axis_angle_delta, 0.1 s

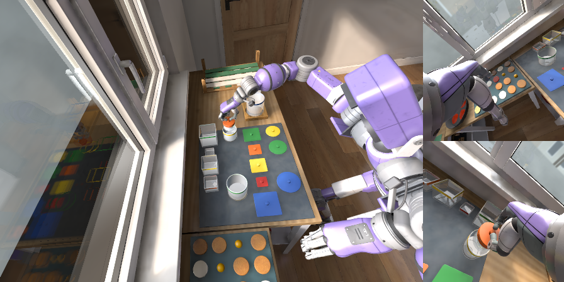R 607 -375 140, 4 0 -100, 100 0 4, 3, tips 17 34 107, 18 59 109, 7 45 62, -10 43 56. L 407 271 338, 0 0 -100, -100 0 0, 96, tips 15 12 123, 21 -106 124, 4 -106 125, -13 -107 122. Base. Camera 626 380 915, 8 -63 -77, -99 5 -13

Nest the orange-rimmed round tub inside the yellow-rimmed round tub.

right position: 0.0 0.0 -0.4; gripper: 0.0; thumb: 0.1 0.6 -0.3; index: 0.1 -0.6 -0.3; middle: 0.0 0.0 0.0; ring: 0.0 0.0 0.1
left position: 0.0 0.0 0.0
base: 0.0 0.0 0.0
